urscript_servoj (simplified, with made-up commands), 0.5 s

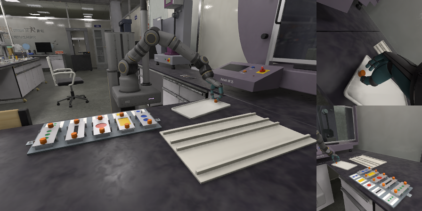R joints -35 41 26 87 109 -44 -89, 450 404 833, 7 1 -100, 98 17 7, 27, tips 13 20 104, 18 59 105, 3 59 105. Torso joints 459. Base. Camera 1146 -219 1112, -87 34 -35, 37 93 -1
servoj([-0.6043, 0.7127, 0.4457, 1.5201, 1.8955, -0.7615, -1.5613])
rq_move(170)
set_thumb([0.013, 0.020, 0.104])
set_index([0.018, 0.059, 0.105])
set_middle([0.003, 0.059, 0.105])
set_torso([0.459])
set_base([0.000, 0.000, 0.0000])

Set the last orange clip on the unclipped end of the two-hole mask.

servoj([-0.6128, 0.7405, 0.4317, 1.5194, 1.8686, -0.7426, -1.5297])
set_middle([0.003, 0.060, 0.105])
set_base([0.000, 0.000, 0.0001])
